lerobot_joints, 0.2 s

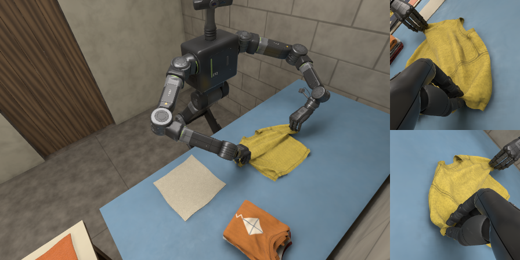R joints 71 53 -91 87 121 -59 -81, 429 -209 843, -1 6 -100, -14 99 6, 0, tips 15 39 125, 22 52 126, 3 49 127, -13 47 122, -28 49 110. L joints 72 43 -90 74 122 -65 -86, 470 186 843, -2 -5 -100, 22 97 -5, 0, tips 13 -37 126, 20 -50 125, 4 -50 125, -12 -47 121, -28 -49 109. Torso joints 324. Base. Camera 873 -732 1712, -61 39 -69, 61 79 -9
{"right_j1.pos": 71.0, "right_j2.pos": 53.1, "right_j3.pos": -91.4, "right_j4.pos": 87.0, "right_j5.pos": 120.6, "right_j6.pos": -58.5, "right_j7.pos": -80.8, "right_grip.pos": 0, "right_thumb_x.pos": 15.1, "right_thumb_y.pos": 38.6, "right_thumb_z.pos": 125.4, "right_index_x.pos": 21.6, "right_index_y.pos": 52.3, "right_index_z.pos": 126.0, "right_middle_x.pos": 2.8, "right_middle_y.pos": 49.1, "right_middle_z.pos": 126.9, "right_ring_x.pos": -12.6, "right_ring_y.pos": 46.9, "right_ring_z.pos": 122.0, "right_little_x.pos": -28.0, "right_little_y.pos": 49.2, "right_little_z.pos": 109.6, "left_j1.pos": 72.0, "left_j2.pos": 43.1, "left_j3.pos": -89.9, "left_j4.pos": 74.1, "left_j5.pos": 121.6, "left_j6.pos": -65.4, "left_j7.pos": -85.7, "left_grip.pos": 0, "left_thumb_x.pos": 13.5, "left_thumb_y.pos": -37.0, "left_thumb_z.pos": 125.6, "left_index_x.pos": 20.3, "left_index_y.pos": -49.9, "left_index_z.pos": 125.4, "left_middle_x.pos": 4.4, "left_middle_y.pos": -50.5, "left_middle_z.pos": 125.4, "left_ring_x.pos": -12.1, "left_ring_y.pos": -47.0, "left_ring_z.pos": 121.4, "left_little_x.pos": -27.9, "left_little_y.pos": -49.0, "left_little_z.pos": 109.2, "t1.pos": 323.6, "forward.pos": 0.0, "left.pos": 0.0, "turn_left.pos": 0.0}

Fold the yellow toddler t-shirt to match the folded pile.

{"right_j1.pos": 70.8, "right_j2.pos": 52.0, "right_j3.pos": -92.5, "right_j4.pos": 85.4, "right_j5.pos": 120.9, "right_j6.pos": -57.9, "right_j7.pos": -82.4, "right_grip.pos": 0, "right_thumb_x.pos": 16.8, "right_thumb_y.pos": 57.5, "right_thumb_z.pos": 118.3, "right_index_x.pos": 20.2, "right_index_y.pos": 41.6, "right_index_z.pos": 121.8, "right_middle_x.pos": 4.4, "right_middle_y.pos": 42.7, "right_middle_z.pos": 123.4, "right_ring_x.pos": -12.6, "right_ring_y.pos": 46.8, "right_ring_z.pos": 122.0, "right_little_x.pos": -27.8, "right_little_y.pos": 49.7, "right_little_z.pos": 109.5, "left_j1.pos": 71.8, "left_j2.pos": 41.8, "left_j3.pos": -90.8, "left_j4.pos": 71.6, "left_j5.pos": 122.6, "left_j6.pos": -65.4, "left_j7.pos": -87.8, "left_grip.pos": 0, "left_thumb_x.pos": 16.6, "left_thumb_y.pos": -59.0, "left_thumb_z.pos": 117.8, "left_index_x.pos": 19.5, "left_index_y.pos": -39.7, "left_index_z.pos": 121.1, "left_middle_x.pos": 4.7, "left_middle_y.pos": -46.1, "left_middle_z.pos": 123.3, "left_ring_x.pos": -12.1, "left_ring_y.pos": -46.9, "left_ring_z.pos": 121.4, "left_little_x.pos": -27.9, "left_little_y.pos": -49.0, "left_little_z.pos": 109.2, "t1.pos": 323.9, "forward.pos": 0.0, "left.pos": 0.0, "turn_left.pos": 0.0}
